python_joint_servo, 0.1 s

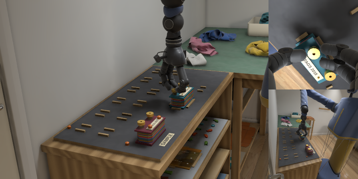R joints 112 20 -128 125 -54 1 -146, 578 -59 78, 0 0 -100, 90 -44 0, 24, tips 0 -24 158, 15 22 160, -15 23 160. Torso joints 701. Base. Camera -189 1099 617, 60 -72 -36, -78 -62 -6
arm.servo_j([1.958, 0.357, -2.236, 2.183, -0.948, 0.016, -2.552])
arm.gripper.move(0.024)
arm.move_thumb(0.000, -0.024, 0.158)
arm.move_index(0.015, 0.022, 0.160)
arm.move_middle(-0.015, 0.023, 0.160)
torso.move(0.701)
base.move(0.000, 0.000, 0.000)

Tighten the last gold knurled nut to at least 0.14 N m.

arm.servo_j([1.969, 0.350, -2.254, 2.183, -0.929, 0.020, -2.812])
